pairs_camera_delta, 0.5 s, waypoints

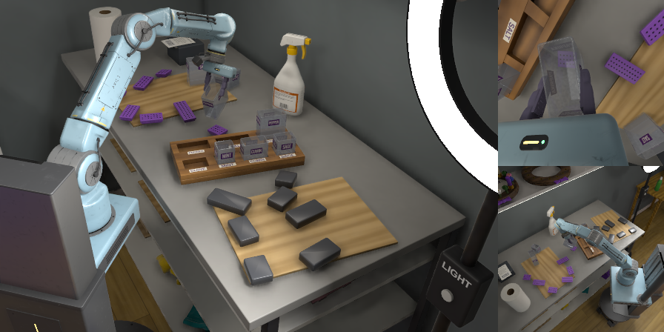R -136 -258 1661, -25 93 26, -92 -31 24, 46. Base. Camera 936, 3 -81 -59

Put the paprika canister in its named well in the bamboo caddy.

position x=-24 y=+42 z=-56 rotation rx=-15.5 ry=+22.5 rz=+27.6 grip=-3 | base forward=+0 left=+0 turn_left=+0.0
